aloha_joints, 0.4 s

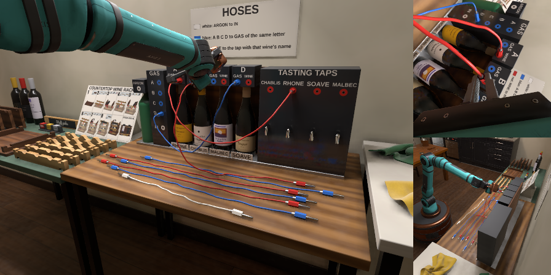R joints 5 12 89 65 36 -20, 952 45 316, 79 47 -40, 1 64 77, 15. Camera 99 -403 427, 86 41 -32, 42 -91 -3
[0.083, 0.210, 1.557, 1.141, 0.626, -0.343, 0.13]

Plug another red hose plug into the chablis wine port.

[0.066, 0.222, 1.544, 1.122, 0.561, -0.303, 0.00]
